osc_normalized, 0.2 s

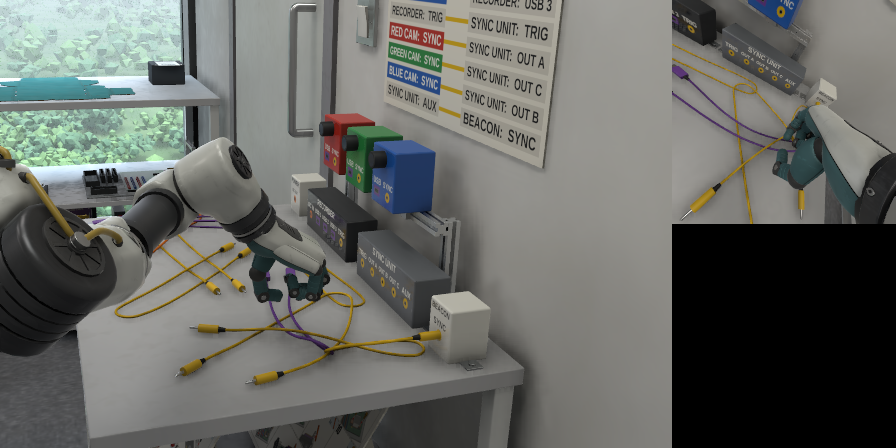R 380 -438 63, 10 12 -99, 67 -74 -2, 7, tips 18 32 106, 18 63 108, 6 44 74, -10 41 66, -22 39 59. Base. Camera -469 -888 494, 87 39 -31, 42 -91 3

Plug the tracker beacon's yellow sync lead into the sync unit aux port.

[-0.022, 0.129, -0.030, 0.001, 0.060, 0.412, 0.87, 0.000, 0.000, 0.000, 0.000, 0.000, 0.000, 0.000, 0.000, 0.000, 0.000, 0.000, 0.000, 0.000, 0.000, 0.000, 0.000, 0.000, 0.000]
